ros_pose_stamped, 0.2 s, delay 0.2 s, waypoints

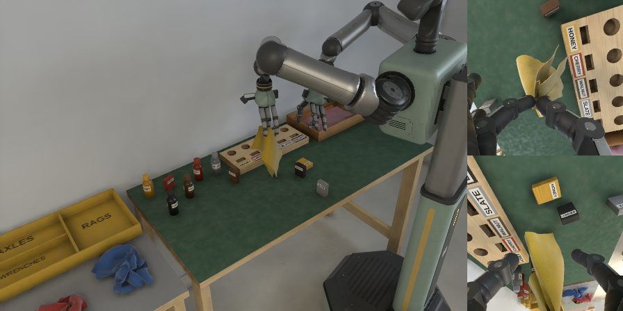R 455 48 204, 7 43 -90, -93 35 9, 60, tips 0 -40 145, 23 103 129, 0 38 147, -23 103 129. L 530 220 255, -2 3 -100, 83 -56 -4, 0, tips 0 -1 143, 23 -78 145, 0 -19 146, -23 -78 145. Base. Camera -354 1331 1083, 57 -59 -57, -75 -66 -6
right_pose: {position: {x: 0.4549, y: 0.0481, z: 0.2035}, orientation: {x: -0.547, y: 0.807, z: 0.162, w: 0.153}}
right_gripper: {position: 0.0599}
right_thumb: {thumb_x: 0.0000, thumb_y: -0.0398, thumb_z: 0.1452}
right_index: {index_x: 0.0230, index_y: 0.1027, index_z: 0.1290}
right_middle: {middle_x: 0.0000, middle_y: 0.0378, middle_z: 0.1469}
right_ring: {ring_x: -0.0230, ring_y: 0.1027, ring_z: 0.1291}
left_pose: {position: {x: 0.5301, y: 0.2199, z: 0.2551}, orientation: {x: -0.884, y: -0.467, z: 0.003, w: 0.019}}
left_gripper: {position: 0.0000}
left_thumb: {thumb_x: 0.0000, thumb_y: -0.0012, thumb_z: 0.1434}
left_index: {index_x: 0.0230, index_y: -0.0779, index_z: 0.1449}
left_middle: {middle_x: 0.0000, middle_y: -0.0186, middle_z: 0.1457}
left_ring: {ring_x: -0.0230, ring_y: -0.0777, ring_z: 0.1447}
base: {forward: 0.0000, left: 0.0000, turn_left: 0.000}

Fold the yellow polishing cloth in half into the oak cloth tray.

right_pose: {position: {x: 0.4671, y: 0.0421, z: 0.1994}, orientation: {x: -0.575, y: 0.763, z: 0.210, w: 0.210}}
right_gripper: {position: 0.0602}
right_thumb: {thumb_x: 0.0000, thumb_y: -0.0401, thumb_z: 0.1445}
right_index: {index_x: 0.0230, index_y: 0.1027, index_z: 0.1289}
right_middle: {middle_x: 0.0000, middle_y: 0.0377, middle_z: 0.1470}
right_ring: {ring_x: -0.0230, ring_y: 0.1027, ring_z: 0.1292}
left_pose: {position: {x: 0.5251, y: 0.2223, z: 0.2690}, orientation: {x: -0.884, y: -0.467, z: 0.003, w: 0.019}}
left_thumb: {thumb_x: 0.0000, thumb_y: -0.0066, thumb_z: 0.1412}
left_index: {index_x: 0.0230, index_y: -0.0778, index_z: 0.1450}
left_middle: {middle_x: 0.0000, middle_y: -0.0089, middle_z: 0.1426}
left_ring: {ring_x: -0.0230, ring_y: -0.0775, ring_z: 0.1448}
base: {forward: 0.0001, left: -0.0002, turn_left: 0.000}
